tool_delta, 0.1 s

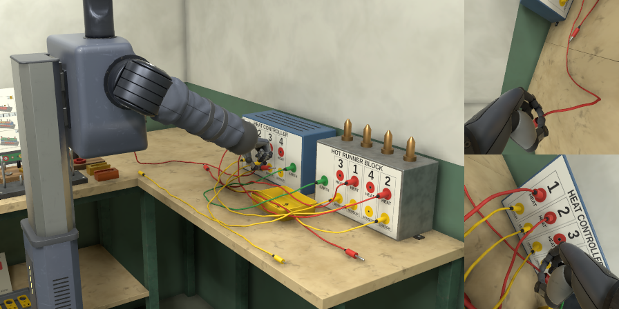R 94 626 1884, 38 91 -14, 61 -14 78, 0, tips 18 37 107, 19 52 109, 6 44 70, -10 41 62, -21 40 56. L -364 557 2174, -24 86 44, -90 -2 -44, 0, tips 18 -39 106, 19 -51 108, 6 -45 63, -11 -43 56, -22 -42 51. Base. Camera 1542, 0 29 96, 100 0 0

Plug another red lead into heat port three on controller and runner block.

R492496471500500497501t501508496i502492495m500500499r500500499l500500499 L543472467512501520500t503479485i505520483m500499501r500500500l501501500 B500500500
